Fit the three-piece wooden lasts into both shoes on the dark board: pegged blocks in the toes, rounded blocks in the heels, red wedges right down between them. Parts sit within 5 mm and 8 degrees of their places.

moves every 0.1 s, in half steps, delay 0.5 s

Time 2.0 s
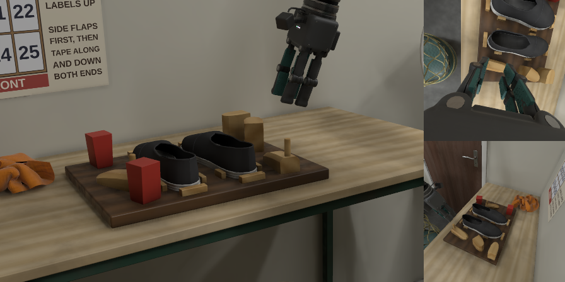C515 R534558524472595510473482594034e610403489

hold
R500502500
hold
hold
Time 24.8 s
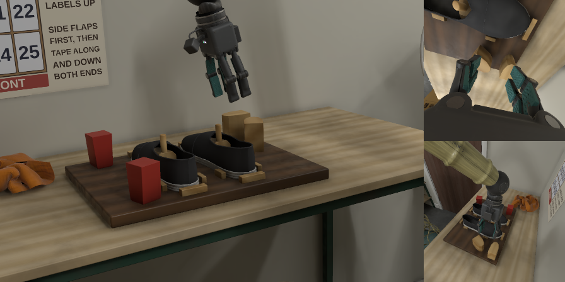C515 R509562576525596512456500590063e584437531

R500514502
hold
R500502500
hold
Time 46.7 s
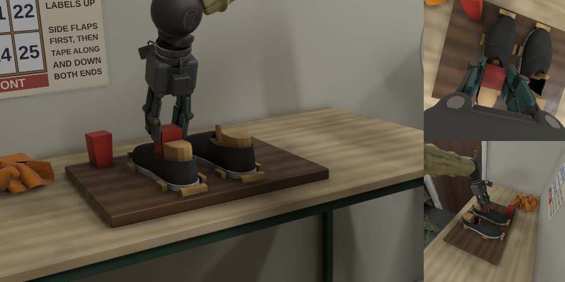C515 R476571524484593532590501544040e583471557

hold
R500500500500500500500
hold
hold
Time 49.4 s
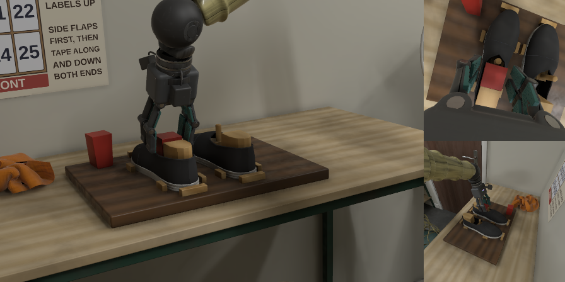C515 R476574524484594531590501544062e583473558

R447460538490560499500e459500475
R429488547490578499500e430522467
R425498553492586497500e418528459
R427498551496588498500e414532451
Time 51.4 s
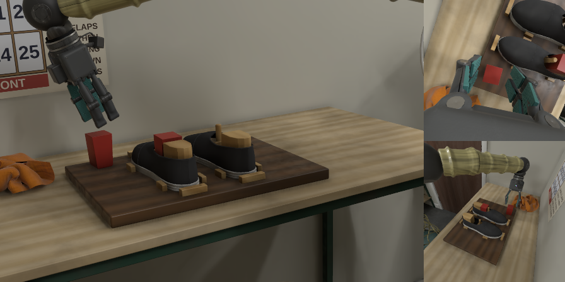C515 R439567550529594519554500416062e540494527

R500536498
R500534500
R500530498e499520506
R500524498500498500500
R500514500
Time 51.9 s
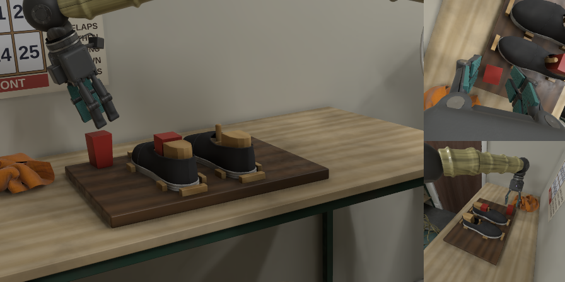C515 R439569550529594519554500416062e540495528

hold
hold
hold
hold
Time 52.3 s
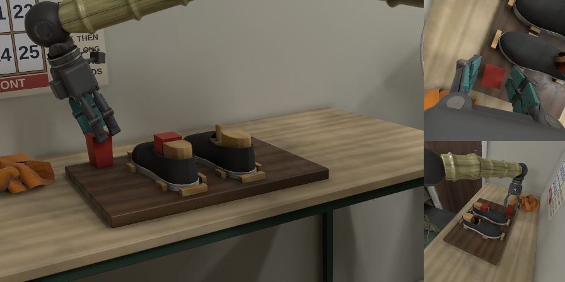C515 R439576550529594519554500416062e539499528

R502500500500500500466
hold
hold
hold
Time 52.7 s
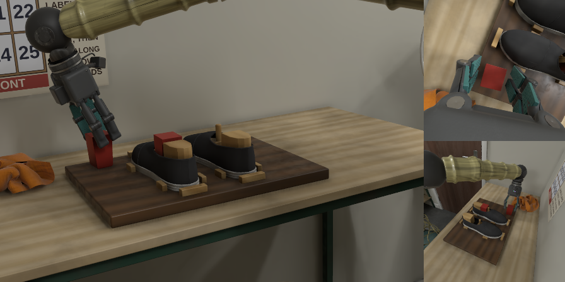C515 R439577550529594519555500416062e539499528

hold
hold
R500486498
R502462498
R508432499500496500500
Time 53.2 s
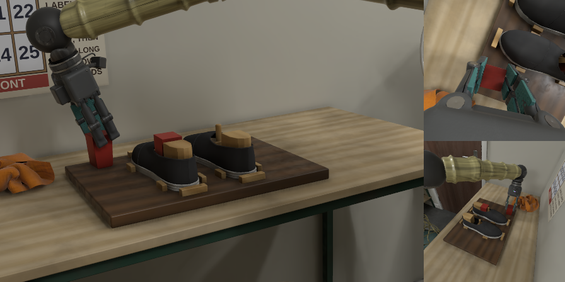C515 R439577550529594519555500416040e540499529

R519410496498488500500e528440514
R537404495498476500500e551422531
R558414491500462500500e575410546
R578436486500448500500
R595462482498436498500
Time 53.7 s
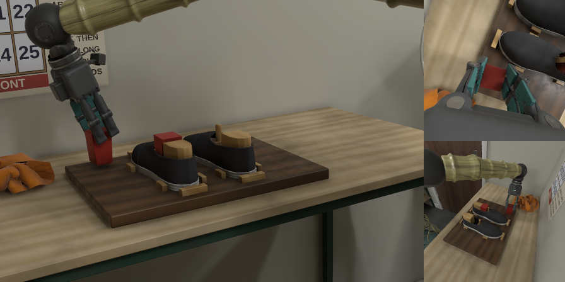C515 R440572550529594519555500416040e541494529

R603482481498430498500e618432567
R607494479498430498500e622450568
R607500479498428498500e623464564
R605502479498428498500e625474560
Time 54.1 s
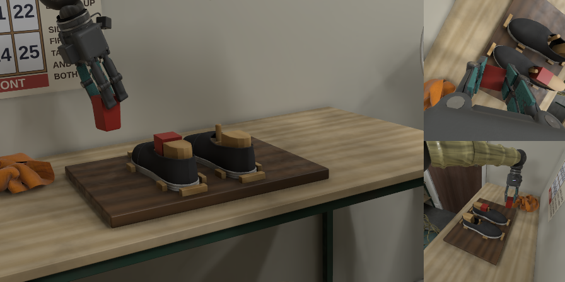C515 R449553548524594526572501431040e556475538

R605502479498430498500e626484556
R603502479498432498500e624494552
R591504481498438500500e613502545
R574508485498452500500e592506536
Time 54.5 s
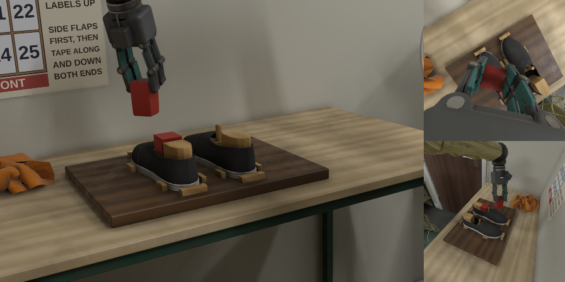C515 R471550544508593535597501476040e582463551

R552512488498470498500e559510524
R529518494
R513518496500496498500
R504512499
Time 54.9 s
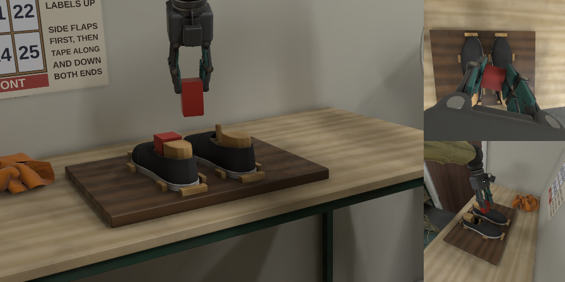C515 R493550539490593534596500527040e608460562

hold
R500502500
hold
hold
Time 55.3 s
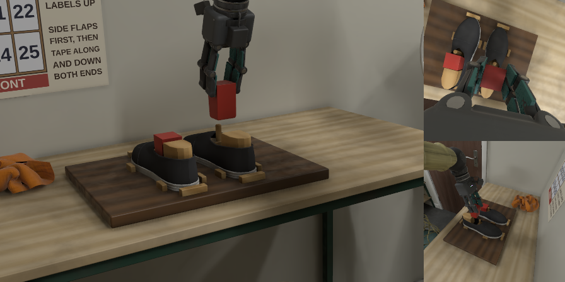C515 R503553537484594531590500544040e616462565

hold
R498518500
R498538502
R498552502500498500500e486528512
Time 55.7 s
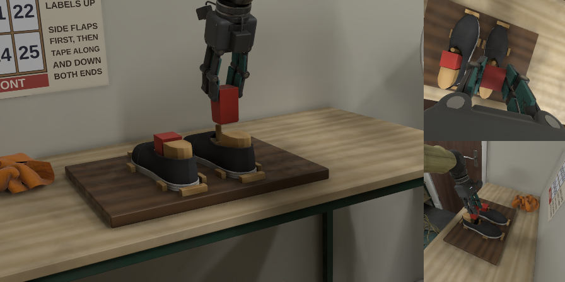C515 R503554537484594531589500545040e616462565

R498554500e486532514
R500552498e487526510
R501546496e487520506
R501538496e489518505
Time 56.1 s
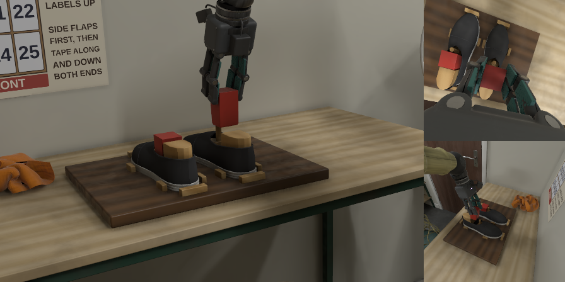C515 R503558538485594531589500545040e614463566

R502532496e491516505
R503536494498500500500
R503536494
R502520496
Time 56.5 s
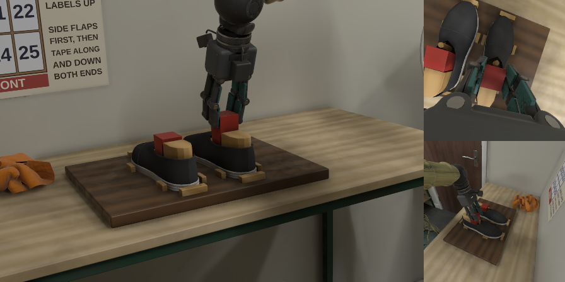C515 R503569537484594531589500546040e611469568

R500502498
R500496500
hold
hold
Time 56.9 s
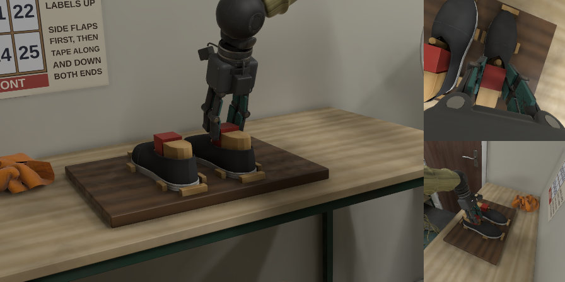C515 R503574537483593532589501545041e610471569

hold
hold
R500500498500500500539
hold
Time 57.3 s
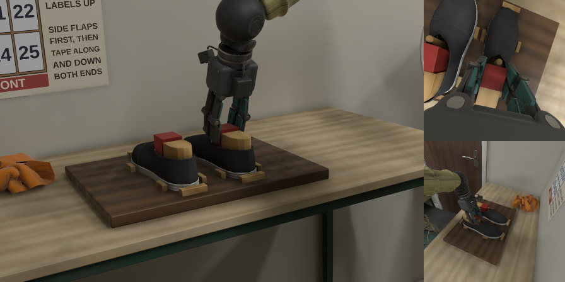C515 R503574537484594531589500545040e610471569

hold
hold
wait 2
R500486500
R500464500e512486498
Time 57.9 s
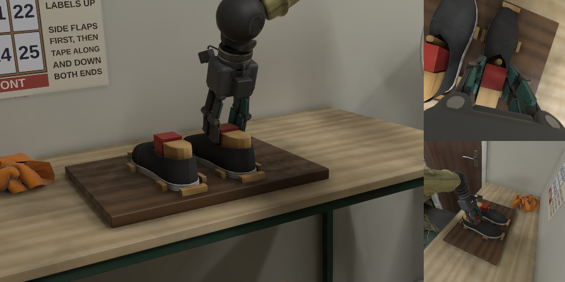C515 R503574537484594531589500545063e610471568

R501438494e517476492
R500420484e518462486
R498416467e511456479
R498420451e499454474
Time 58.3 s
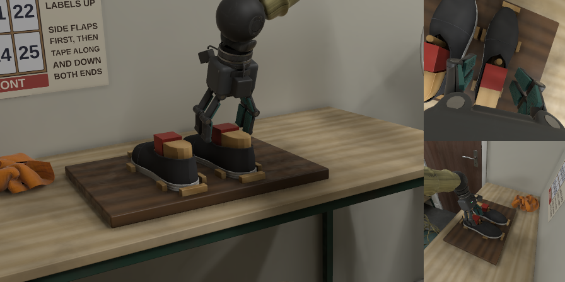C515 R503574537484594531589500545079e610471568

R499436445e491460475
R498452449e489468478
R499468462e490478483
R499476474e493486489
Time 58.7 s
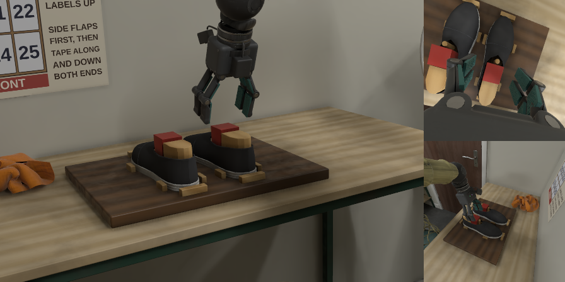C515 R503560535484594531589501545079e613463566

R500484484
R499492490
R499496496
R498498498
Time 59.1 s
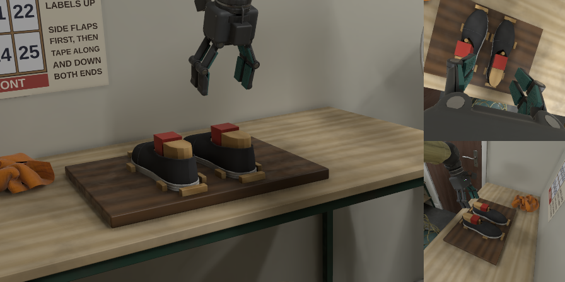C515 R503548524484594531589500546079e612456561

hold
hold
hold
hold
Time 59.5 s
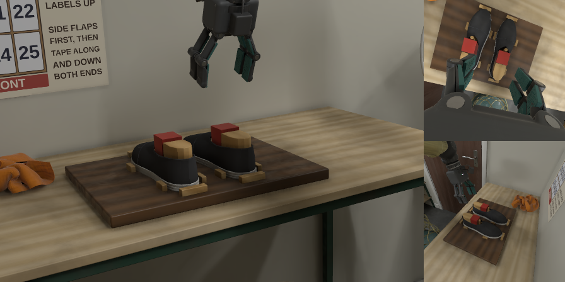C515 R503545521484594531589500545079e611455560

hold
hold
hold
hold
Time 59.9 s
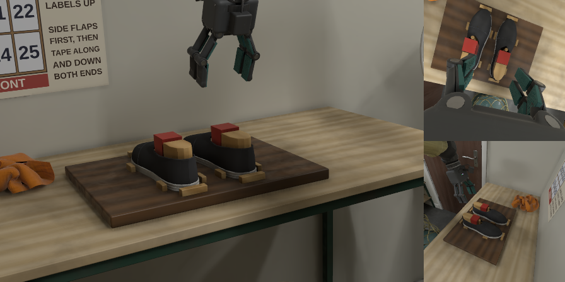C515 R503545521484594531589500545079e611455560

hold
hold
hold
hold
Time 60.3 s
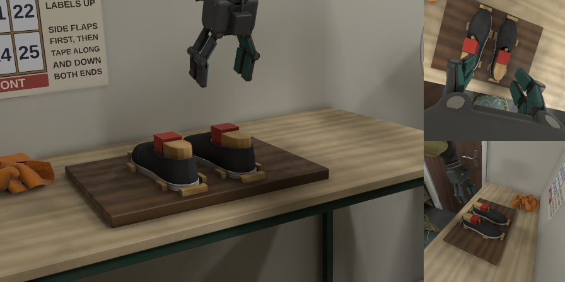C515 R503545521484594531589500545079e611455560

done
